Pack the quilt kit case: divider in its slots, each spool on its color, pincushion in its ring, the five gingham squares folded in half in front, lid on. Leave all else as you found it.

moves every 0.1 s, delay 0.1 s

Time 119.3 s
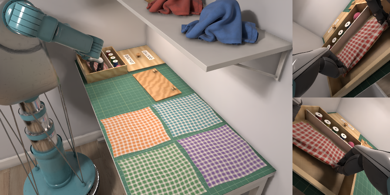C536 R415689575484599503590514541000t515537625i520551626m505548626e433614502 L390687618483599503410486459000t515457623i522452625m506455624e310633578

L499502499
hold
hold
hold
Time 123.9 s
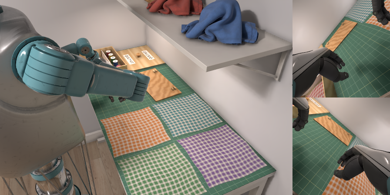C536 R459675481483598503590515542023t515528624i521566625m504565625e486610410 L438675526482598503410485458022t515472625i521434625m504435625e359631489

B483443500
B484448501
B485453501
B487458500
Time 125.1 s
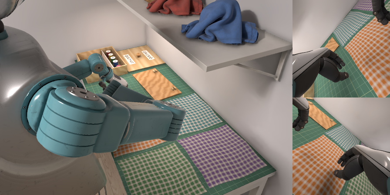C536 R478675445482598503589515542023t515528624i521566625m504565625e506610374 L457675490482598503411485458022t515472625i521434625m504435625e378631452

R506507490499502495500t500492500i500508500m500508500 L508508493499501495500t500506500i500494500m500494500
R509510485499502494500t500489500i500511500m500512500 L511511489499502494500t500512500i500488500m500488500
R509511485499502493500 L511511489499502493500
R510513485498502492500 L512512489499503492500
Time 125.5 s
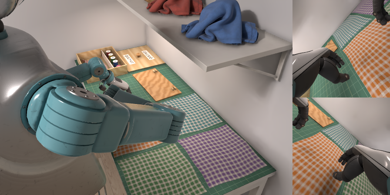C536 R482679440491600502592508540042t515519624i521576625m504576625e506612372 L462679486490599501409491460042t515481625i521425625m504425625e378633449

R509513486498502492500 L511513490499503492500
R508515487499502494500t500499500 L510516491499502494500
R506517490499502496500 L508518492499501496500
R504519494e496505498 L505519495500500497500
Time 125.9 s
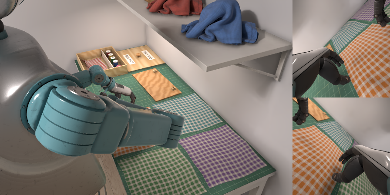C536 R485686434499600500593501537046t515517624i521577625m504578625e505615370 L466686482499600500407499463046t515484625i521423625m504423625e378635446

R502519498500500499500e495504500 L502519498
R500516499 L500516500
R499511499 L500511500
R500506500 L500505500
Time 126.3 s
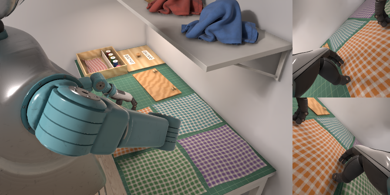C536 R485692433500600500593500537046t515517624i521577625m504578625e503617370 L466692481500600500407500463046t515484625i521423625m504423625e379635444

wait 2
L500500500
hold
L500501500
hold
R500501500 L500501500
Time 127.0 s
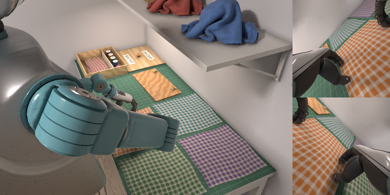C536 R485693433500600500593500537046t515517624i521577625m504578625e503617370 L466693481500600500407500463046t515484625i521423625m504423625e379636444

R500502500 L500502500
hold
R500502500 L500502500
hold
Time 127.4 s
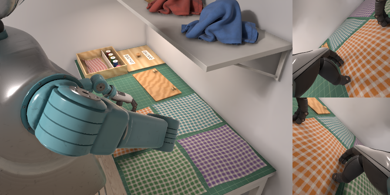C536 R486693433500600500593500537046t515517624i521577625m504578625e502617370 L466693481500600500407500463046t515484625i521423625m504423625e379636444

hold
Rt500503500i500497500m500498500 Lt500496500i500503500m500503500
R499502499t500508500i500492500m500492500 L499502499t500490500i500508500m500508500
R497502499t500512500i500488500m500489500 L498502499t500487500i500512500m500512500
R496502498t500511500i500488500m500489500 L497501499t501487500i500512500m500512500
R496502498t500510500i500494500m500491500 L496502499t501496499i500502500m500501500
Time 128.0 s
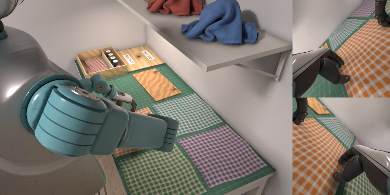C536 R485693433500600500593499537030t515524624i521570626m504569625e502617370 L466693481500600500407500463031t514478625i521432626m504432625e378636444

R497502498t500503500i500493499m500496500 L497502499t501490498i499505499m500502499
R496502498t500503500m500497500 L497501499t501486497i499508498m500504499
R496502498i500496499m500499500 L496501498t501486497i499509498m500506499
R496501498t501506499i500495499m500498500 L496501498
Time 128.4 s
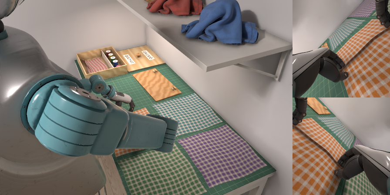C536 R484693433500600500593500537017t515531624i521563625m504563625e501618370 L465693481500600500407500463011t516465623i521439624m504437625e377636443

R496501497t501510497i499492498m500496499 L497501499t500495498i500504499m500503499
R496501498t501510497i499492498m500495499 L497501499t500497499i500504499m500503499
R497501499 L497501499
R497501499t500503499i500497499 L497502499m500502500
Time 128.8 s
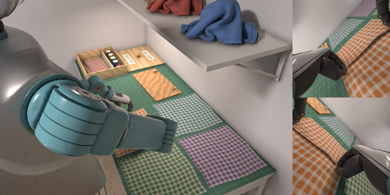C536 R482693432500600500593500537003t516540622i520557624m504559624e501618370 L463694480500600500407500463001t516459621i520443623m504441624e376636443

Rt500499501i500499500 Lt500499500i500502500
Rt500497501i501501500 Lt500501501i500501501m500500501
R499501500t500496502i500501501m500500501 Lt500502501i500500501
Rt499496501i500502501 Lt500502501
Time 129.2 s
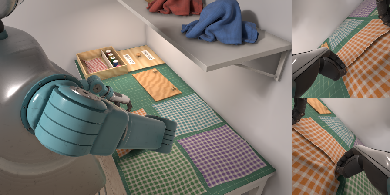C536 R482693432500600500593500537003t516539622i521556624m504558624e501618370 L463693480501600500407501463002t516460622i520444624m504441624e375636443

Rt499496501 Lt500503501i501499500
Lt499507502i501494501m500497501
Rt500498501 Lm500496501
Lt499506501i500493501
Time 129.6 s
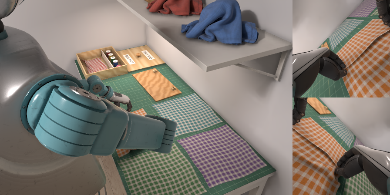C536 R482693432500600500593500537007t515536623i521557624m504558625e501618370 L463693480501600500407501463008t515464623i521441624m504440625e375636443

Li500494501m499497501
Lt500505501m499497501
Lt500505501i500496501
R501502500t500498500i501502501m500501500 Lt500510501i500491501m500492501
R502502501t500493501i501507502m500507501 L501502501t500517501i500484501m500485501
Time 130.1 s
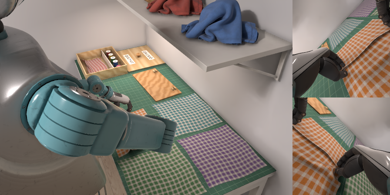C536 R482693432500600500593500537007t515536624i521557624m504558625e501618370 L463693480501600500407501463013t515467624i521438625m504438625e375636443

R504502502t500485501i500515501m500515501 L502502501t500525500i500477500m500478500
R505502502t500482501i500520501m500515501 L503502501t500522499i500480499m500481499
R506502502t500483500i500519500m500516500 L503502501t500518499i500485499m500486499
R505502501t500486500i500514500m500512500 L503501501t500511499i500491499m500491499
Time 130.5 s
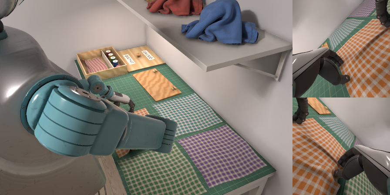C536 R483693433500600500593500537032t515524624i521571625m504571625e501618370 L464693480501600500407501463056t515487624i521415625m504417625e376636443

R505502501t500489500i500510500m500510500 L503501501t500493501i500504501m500502501
R506502502t500492500i500507500m500507500 L503501501t501483500i500512501m500507501
R506502502 L503501501t501478499i500515500m500509500
R507501502t500503500i500502500m500502500 L503502502t501483498
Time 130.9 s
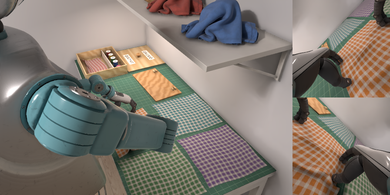C536 R484693433500600500593500537053t515513624i521580625m504581625e502618370 L465693481500600500407500463050t515483624i521419625m504418625e378636443

R507501502t501511499i500497500m500497500 L503502502t500489498i500507499m500505499
R506501502t501516499i500493500m500495500 L503501501t500496499m500504500
R506501502t501516498i500492500m500494500 L503501501t499513502i500498501m500500501
R505501502 L503501501i500496501
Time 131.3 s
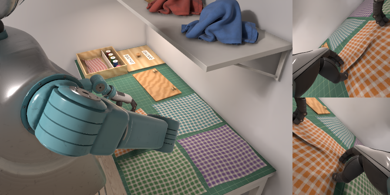C536 R487693434500600500593500537039t516523624i521576625m504578625e502617370 L466693481500600500407500463030t516470622i521426624m504424624e379636444

R505501501t500504500i500496500m500497500 L503501501
R504501502t500499501m500498500 L503502501t500506501i500495501
R505501502m500498500 L503502501t500505501
R505501502 L503501502t500504500
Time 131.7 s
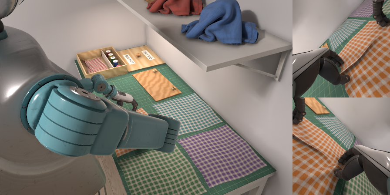C536 R488693435500600500593500537028t516529623i521570625m504574625e503617370 L467693482500600500407500463044t515482624i521423626m504423625e380635444

R505501502t499498500m500499500 L503501502t500504500
hold
Ri500502501 Lt500501500
Rt500499501m500500501 Lt500498500i500498500
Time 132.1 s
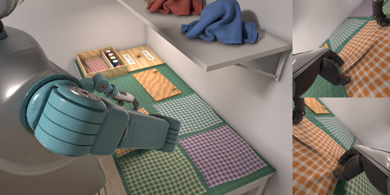C536 R490693435500600500593500537030t515526624i521569625m504572625e503617369 L468693482500600500407500463048t515485625i521423626m504423625e381635444

Ri500503501
hold
R501501501499500502500t499500500i500502500m500499500 L501501500499501503500t500498500
R502501501498500505500 L501501500498501506500
R503501501498501505500 L503502501498500506500
R502502501 L504502502
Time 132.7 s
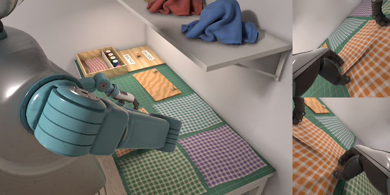C536 R490693435496600498593504537030t515526624i521569625m504572625e504616369 L468693482496600499407496464046t515484625i521423626m504423625e384634446

R503502501t500494500i500504500m500502500 L505503502499500501500i501497500
R503502501t500490500i500510501m500507501 L506503502
R504502502i500512501m500509501 L506502502
R504502502i501512501m500509501 L506502503
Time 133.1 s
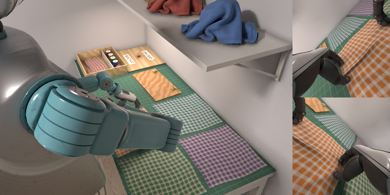C536 R490693435495600498593505536038t515519624i521571625m504573625e504616369 L470693483495600498407494464044t515484625i521425625m504424625e386634446

R504502501i501511501m500507501 L506502503i500494501
R505502501 L507502503
R505502501i500508501 L506502503i500494500
R505502502i500506500 L506502503i500494500m501499501
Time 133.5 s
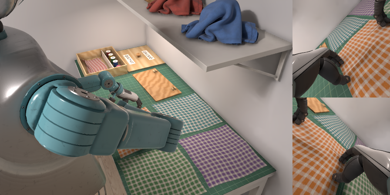C536 R491693436495600498593505536048t515516624i521578625m504579625e505616369 L473693484495600498407494464045t515483625i521424625m504423625e389633447

L507502503i500494500
R504502501m499501500 L507502502
Ri500503500 L505502501
R503502501m499500500 L502502501m500497501
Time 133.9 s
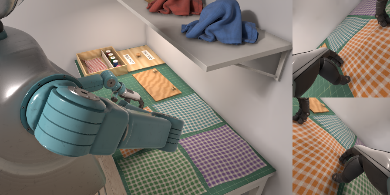C536 R492693436495600498593505536049t515516624i521581625m504580625e505616369 L475693485495600498407494464046t515483625i521421625m505424625e391633447

Ri500501500 Li500497501
Rm500499501
Ri501501501 Li500498501m499497501
Ri501500501m500499501 Lm499497500
Lm499497500
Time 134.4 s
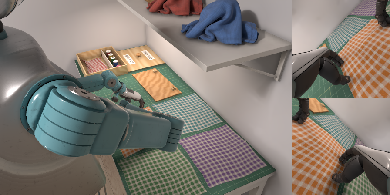C536 R493693436495600498593505536048t515516624i521579626m504578626e505615369 L475693485495600498407494464046t515483625i521422626m504422626e391633447

Rm500499500
Ri501500500 Li500498500
R500502500500500500500 L499502500500500500500
R500501500501499498500i500499500 L496499497501500497500
R499500500502499496500m501500500 L492496494502500496500
